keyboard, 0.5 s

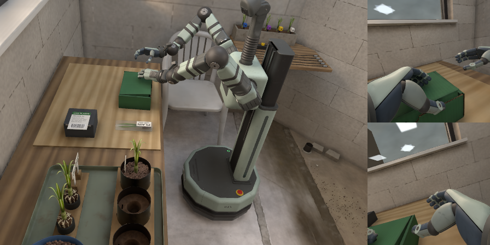R -134 770 1498, -44 30 -84, -89 -20 40, 60, tips 12 3 104, 17 76 105, 3 76 105, -10 76 102. L -86 797 1365, -22 68 70, 96 26 4, 56, tips 13 -4 104, 18 -73 105, 4 -74 106, -10 -78 102. Base. Camera 903, 8 62 78, 99 -13 0

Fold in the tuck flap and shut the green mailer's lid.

R> x1 L> d2 f12 j1 x1 ring 0 3 0
